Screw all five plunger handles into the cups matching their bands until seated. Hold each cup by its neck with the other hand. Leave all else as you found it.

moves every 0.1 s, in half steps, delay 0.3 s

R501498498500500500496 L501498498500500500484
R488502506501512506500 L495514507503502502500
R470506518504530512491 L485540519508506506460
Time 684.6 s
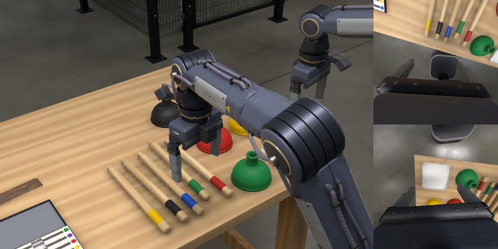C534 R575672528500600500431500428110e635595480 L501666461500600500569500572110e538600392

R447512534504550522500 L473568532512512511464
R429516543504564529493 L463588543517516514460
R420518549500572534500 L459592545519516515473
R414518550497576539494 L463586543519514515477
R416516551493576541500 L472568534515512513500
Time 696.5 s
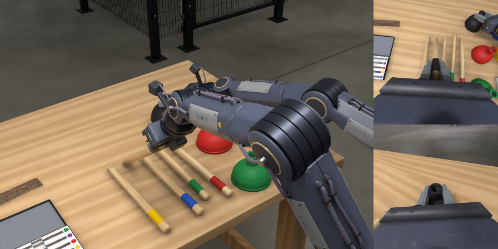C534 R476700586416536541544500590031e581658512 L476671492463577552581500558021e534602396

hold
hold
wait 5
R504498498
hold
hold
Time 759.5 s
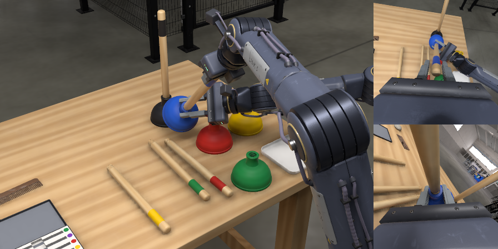C534 R491684549405524519498432574031e625663539 L512636506474572564582482555032e547596392

L501498498533412421500
L501498498533410421500
L500500497533410421500
L501498498533410421500
L502498497534410419500
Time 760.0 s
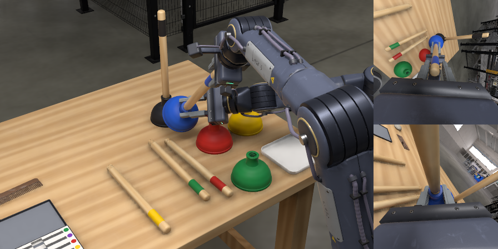C534 R491684549405524519498432574031e625663539 L512636506473572564491432573032e551595393

L502498497527426433468
L501500498515460464500
hold
hold
hold
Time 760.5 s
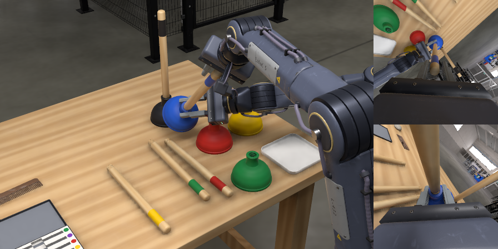C534 R491684549405524519498432574031e625663539 L512636506474572564412455514032e555594395

L501498496500500500500
hold
hold
L501498498494516515500
L501498498482550543500
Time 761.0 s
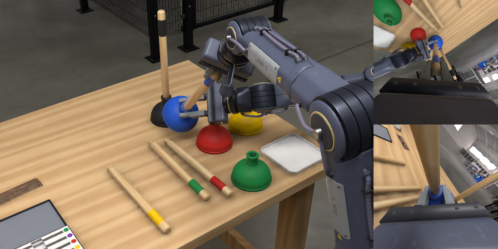C534 R491684549405524519498432574031e625663539 L512636506474572564409459509021e555594395

L501498498472576568500
L500498497468586578500
R501498498500498500500 L500498497467590582500
L500498497467590579500
L500498497467590579500
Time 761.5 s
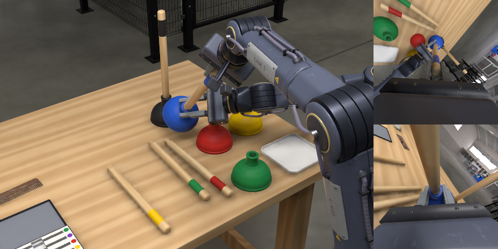C534 R491684549405524519498433574031e625663539 L512636506474572564430440539021e553595394

L502498497467588579500
L502500497467588579500
L502500497467590579500
L500500497467588579500
L500498497466590581500
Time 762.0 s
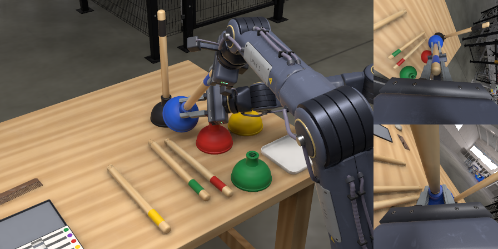C534 R491684549405524518497433574031e625662538 L511636507474572564529442576021e549596393

L500498497466588581500
L500498497466588581500
L501500496467590582500
R501498498 L500500497468588580500
L501498498467588579500
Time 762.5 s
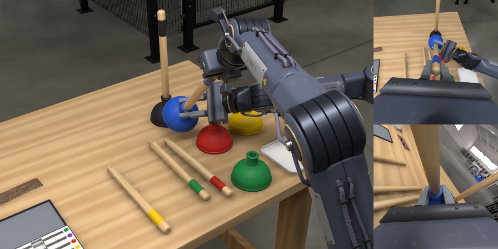C534 R491684549405524518497433574031e625662539 L511637507474572565595509529021e545597392

L501498498467586579500
L501498498468588580500
L502500497467590582500
L502498497467590582500
L501500498467590579500
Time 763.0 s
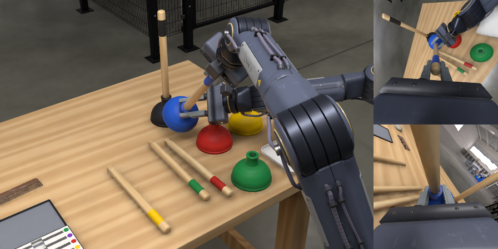C534 R491684549405524518497433574031e625662539 L511637507474572564556565449021e541598392

L501498498467590579500
L501498498467590579500
L502498497467588579500
L501500496466590581500
L501500496471572565500
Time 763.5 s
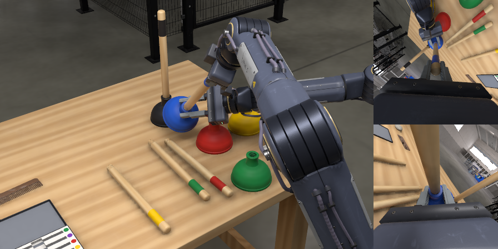C534 R491684549405524518497433574031e625663539 L511637507474572564453549426021e538600391

L500500497484542537500
hold
hold
hold
hold
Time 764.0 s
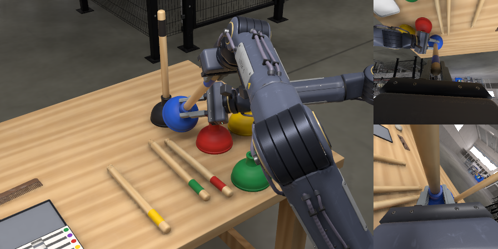C534 R491684549405524518497432574031e625663539 L511637507474572564405492471021e534602391

L502498497500498500511
hold
hold
hold
hold
hold
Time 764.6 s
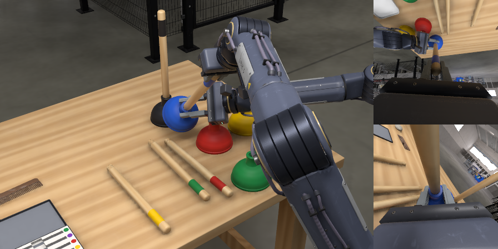C534 R491684549405524518497432574031e625662539 L511637507474572564405492471025e534602391

L501498498501496498500
L501498498512468472500
L501498498524436441500
L502498497530416426500
L501498498532412422500
L501498498533410421500
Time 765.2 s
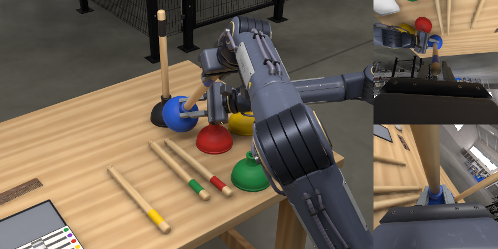C534 R491684549405524518497433574031e625662539 L511637507473572564407500462032e535601391

L500500497532410420500
L502498497532410420500
L502498497533410421500
L502498497533410421500
L501500498533412421500
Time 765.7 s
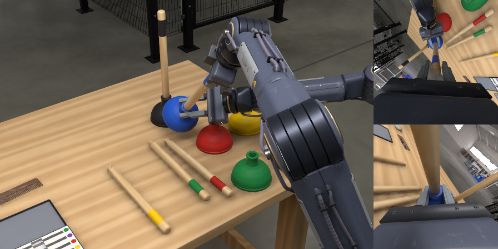C534 R491684549405524518497433574031e625662539 L511637507474572564479560423032e539600392

L501498498533410421500
L501498498532410420500
L501498498532412420500
L501500498532410420500
L502498497532410422500
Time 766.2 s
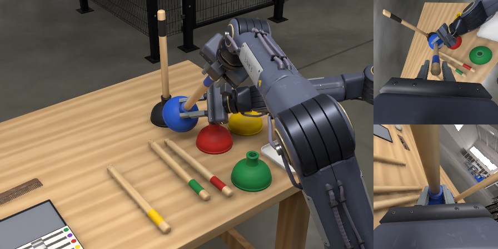C534 R491684549405524518497433574031e625662539 L511637507473572564582552475032e543598392

L502498497532412422500
L501498498533410421500
L501498498533412421500
L501498498534410419500
L501500496533412421500
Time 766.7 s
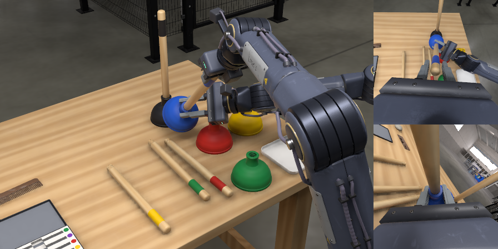C534 R491684549405524518497433574031e625662539 L511637507473572564587490548032e546597393

L500500497532410420500
L501498498530412421500
L501498498533412421500
L502498497533410421500
L502498497532410420500
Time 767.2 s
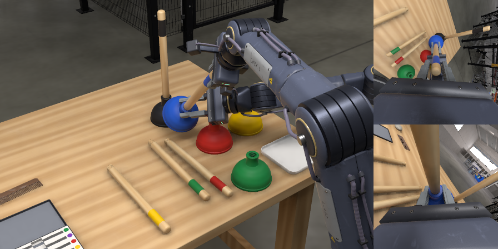C534 R491684549405524518497433574031e625662539 L511637507474572564502434575032e550596394

L503498500531414424468
L501500498521440449500
L500498497509476480500
L500498497
hold
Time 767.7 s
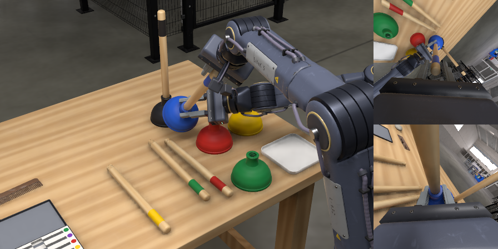C534 R491684549405524518497433574031e625662539 L511637507474572564415451520032e554595396

hold
L501498498499504504500
L501498498489532529500
L501498498476566559500
L501500498470584574500
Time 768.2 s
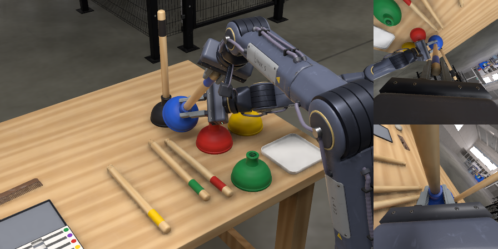C534 R491684549405524518497433574031e625662539 L511637507474572564409459510021e555594396

L500500497467590579500
L500500497468590580500
L501500498467590579500
L501500498466590581500
L501500498466590581500
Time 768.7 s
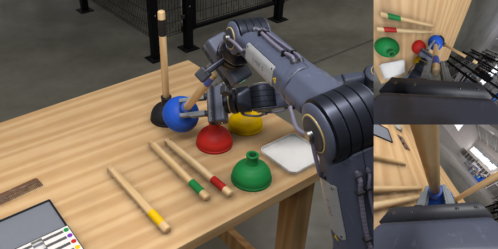C534 R491684549405524518497433574031e625662539 L511637507474572564457432559021e552595395

L501500498467588579500
L500500497467588579500
L500500497466590581500
L500500497467588579500
L501500498466588581500
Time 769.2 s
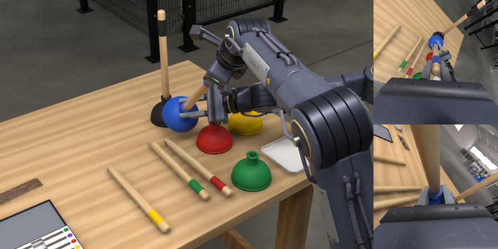C534 R491684549405524518497433574031e625662539 L511637507474572564558458570021e548596394

L501500498466588581500
L501500498466590581500
L500500497467588579500
L501498498467590582500
L501498498468590580500
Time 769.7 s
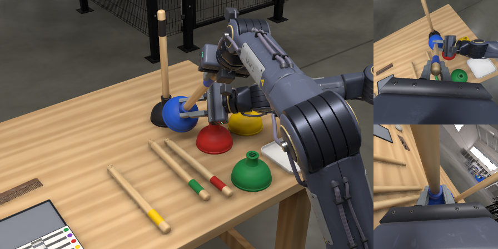C534 R491684549405524518497433574031e625662539 L511637507474572564595532503021e544598393

L501500498468588580500
L501500498468590580500
L501500498467588579500
L501498498467588579500
L501500498466590581500
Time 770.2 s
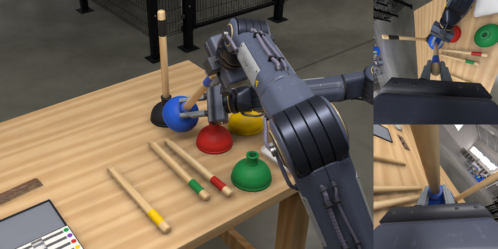C534 R491684549405524518497433574031e625662539 L511638508474572564515569429021e539599392

L500500497467590579500
L501498498502496497500
hold
hold
hold
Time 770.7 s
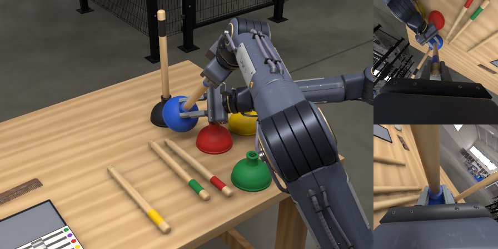C534 R491684549405524519498433574031e625663539 L511638508474572564429531437021e536601392

hold
L501498498491524523500
L501498498481550545500
L501500498476562556500
R501498498 L500500497478560553516
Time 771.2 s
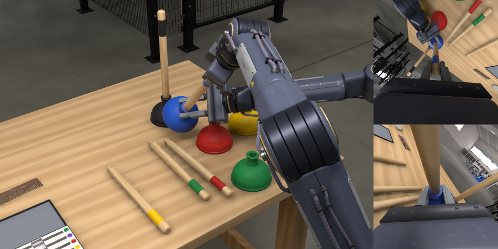C534 R491684549405524518497433574031e625662538 L511638508474572564445544429021e537600392

L501500496485540536500
hold
hold
hold
hold
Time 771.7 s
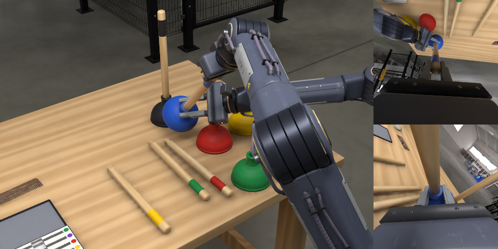C534 R491684549405523519498432574031e625663539 L511638508474572565410507457021e535601392

L503494495
L507480483
L514462466
L521446449
R504498501497502500500 L522442444501498498500
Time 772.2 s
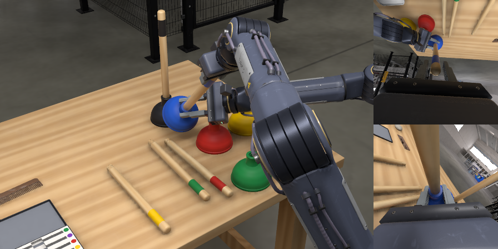C534 R491684549405524518497433574031e625662539 L511638508474572564410505457037e535601392

R512498518490504498500 L506472456502486487500
R519500535482506497500 L491514474503472475500
R522498542482508497500 L483532486504468473500
R521500536485508497500 L486530488504472476500
R518500530486508495500 L488526486504474476500
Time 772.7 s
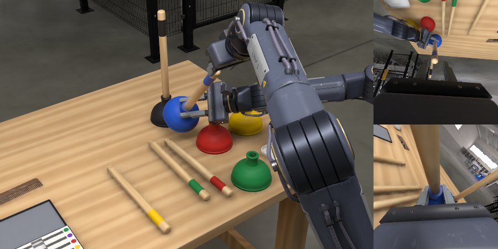C534 R492684550405525519498435576031e625661538 L515627497474572564412509454037e540599383

R517500529486508495500 L488526486503474478500
R519498533485508497500 L486526488503472478500
R526494547481510496500 L484534484505464472500
R534496560475514494500 L478544480506454463500
R542496573470518494500 L471552475507446459500
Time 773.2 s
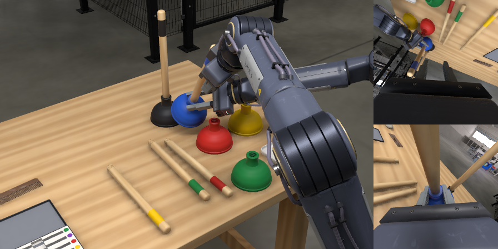C534 R496685560407531521501447585031e625645534 L511635494474576560430529434037e540599382

R546502581469520493500 L468558475508438454500
R545502585466522493500 L467564474507432451500
R547502584466524493500 L468566473506430453500
R547502586466526496500 L468566473505428455500
R547504586466528496500 L468564473506424456500
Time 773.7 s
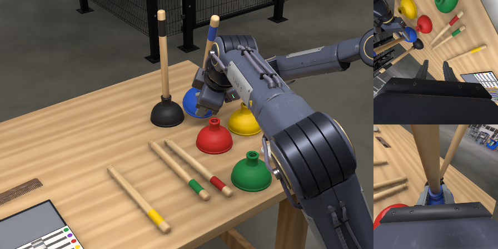C534 R505684576411539524511467594031e613627519 L504647489476581553477549416037e539599382

R541518575471524497500 L468564473505424457500
R530542555478518497500 L467566470504424459500
R520560534487512498500 L466564472505424462500
R510558514 L467562474504422463500
R503544502 L468564473502420465500
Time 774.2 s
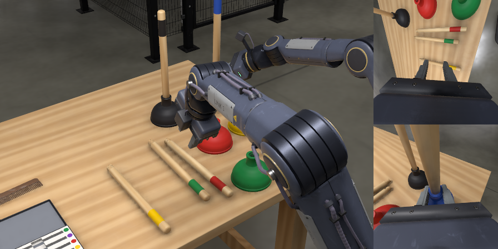C534 R516686598419551528530495595031e606633519 L495664483479588544552548429037e537600385

R501528498 L466564472503420468500
R501514498 L466564472503420471500
L466564472502418470500
L469560474502422472500
L473552476500432478500
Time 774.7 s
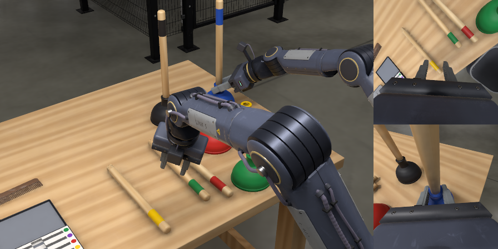C534 R518699602421554529535500594031e605640523 L486681476482593533596524484037e533602391

L478544480500444483500
L485532487501460488500
R501502498500500500521 L490520490500472493500
hold
hold
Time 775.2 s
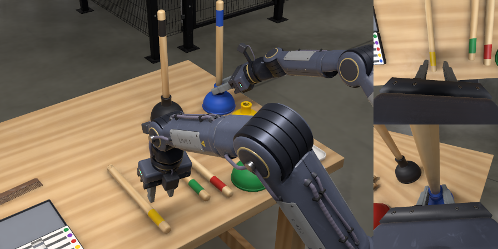C534 R518700602421554529535500594031e605640523 L479696470485596523589503546037e529606399

L501498498
hold
R501496498
hold
hold
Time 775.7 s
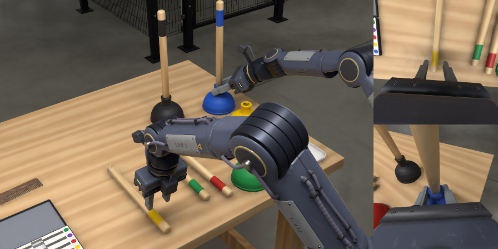C534 R518700602421554529535500594052e605641524 L477699469486597521582500557037e528607400

hold
R521480490
R544462479500498500500
R567446466500492500500
R576450453500480497500
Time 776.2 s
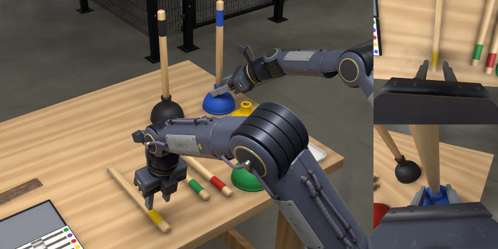C534 R518700602421554529535500594052e605641524 L477699469486597521582500557037e528607400

R571466444499464494500
R559486436499450494500
R554498433498444496500
R553498435498444499500
R548496441499448502500
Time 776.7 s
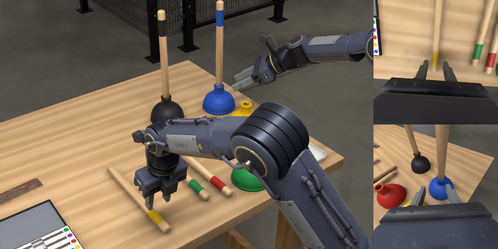C534 R536689590418556511512499599052e620626521 L477699469486597521582500557037e528607400

R542496446500452503500
R534498458499462504500
R525498468498472503500
R517500480499484502500
R508498489500492500500
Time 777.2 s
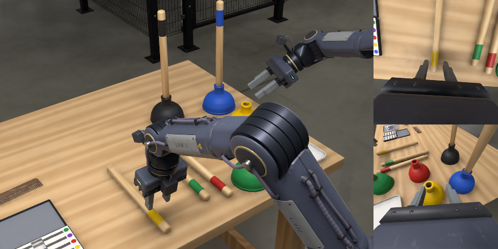C534 R546689577420555478473499596052e626627524 L477699469486597521582500557037e528607400

hold
hold
hold
hold
R491510496 L497512500
R479524492500500500497 L495528504
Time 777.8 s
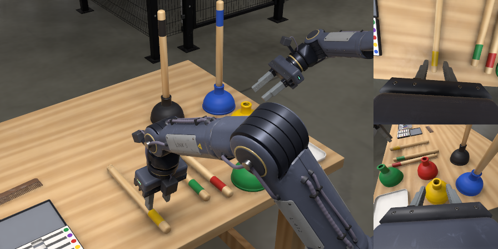C534 R549689574422554469463499593052e627629525 L477699469486597521582500557037e528607400

R465536488 L493544507
R460538484500498500500 L493552507502500501497
R461534483 L498548503
R466526486500500500497 L500540500502500501496
R475518487 L501530498
R484512491500500500497 L501520498500500500500
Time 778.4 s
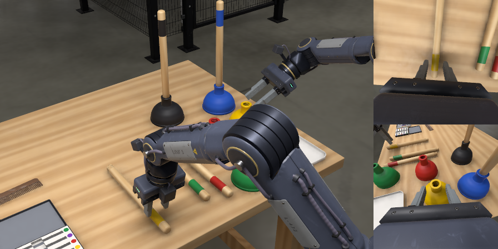C534 R542697571422554468462500593049e622633527 L476709470485597521582500557037e524610405

R492506494 L501508498
R497502498500500500497 L501502498
R501498498
R501498498500500500497 L501498498500500500497
hold
